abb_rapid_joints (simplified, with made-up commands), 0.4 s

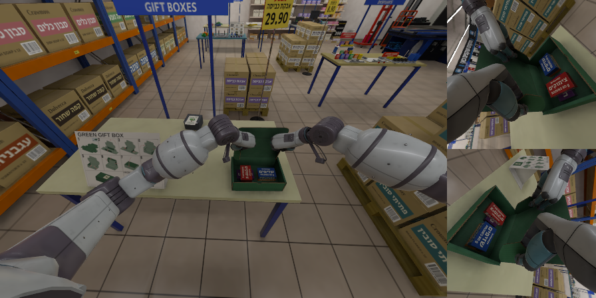R joints 77 57 -71 108 72 -44 -47, 724 -187 975, 52 -9 -85, 9 99 -5, 0, tips 22 38 152, 26 59 151, 9 54 87. L joints 58 29 -50 113 33 -73 -20, 699 6 980, 48 22 -85, -36 93 4, 0, tips 22 -39 153, 26 -58 152, 8 -54 82. Torso joints 523. Base. Head 8 45. Camera 165 11 1500, 70 10 -71, 14 -99 0
T_ROB_R: MoveAbsJ [77.3,56.7,-71.5,108.0,72.2,-43.9,-47.3], v10, fine, tool0;
T_ROB_R: g_MoveTo 0.0;
T_ROB_R: Set_thumb [21.7,37.5,152.4];
T_ROB_R: Set_index [26.3,58.9,151.4];
T_ROB_R: Set_middle [8.7,54.2,86.7];
T_ROB_L: MoveAbsJ [58.5,29.1,-50.0,113.4,32.9,-73.1,-19.9], v10, fine, tool0;
T_ROB_L: g_MoveTo 0.0;
T_ROB_L: Set_thumb [21.8,-38.5,152.8];
T_ROB_L: Set_index [26.3,-57.9,152.1];
T_ROB_L: Set_middle [8.4,-54.3,81.5];
Set_torso [522.9];
Set_base [0.0,0.0,0.0];
Set_head [8.0,45.0];

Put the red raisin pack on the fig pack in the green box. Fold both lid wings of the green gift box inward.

T_ROB_R: MoveAbsJ [65.1,61.7,-67.9,116.7,44.4,-29.0,-35.5], v150, fine, tool0;
T_ROB_R: Set_thumb [23.0,49.1,149.4];
T_ROB_R: Set_index [27.1,53.9,149.8];
T_ROB_R: Set_middle [8.7,54.2,80.3];
T_ROB_L: MoveAbsJ [50.8,30.9,-54.5,120.4,9.3,-66.1,-16.9], v100, fine, tool0;
T_ROB_L: Set_thumb [22.4,-49.5,149.8];
T_ROB_L: Set_index [27.3,-52.4,149.8];
T_ROB_L: Set_middle [8.4,-54.7,79.9];
Set_base [0.0,0.1,0.0];
